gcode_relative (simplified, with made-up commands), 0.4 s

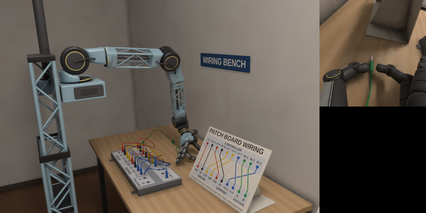R 696 -91 24, 1 -74 -68, -98 -15 15, 16, tips 0 -21 158, 30 124 157, 0 18 160, -30 125 157. Base. Camera -149 -1488 765, 39 89 -24, 91 -41 -5

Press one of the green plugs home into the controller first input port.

G91 G1 X0.2 Y0.5 Z-9.6 A0.0 B0.0 C0.0 S15.9
